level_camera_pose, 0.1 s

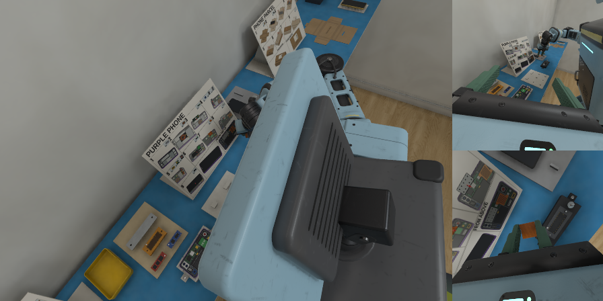R 15 798 536, -7 95 31, 99 2 16, 30. L -186 572 -138, 8 16 98, 98 15 -11, 110. Base. Camera 1760, -9 87 49, 100 10 0
R504700384493595531599502516030 L453643216508516598598515489110 B500500500

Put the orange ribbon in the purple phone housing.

R501699371490594533597502525028
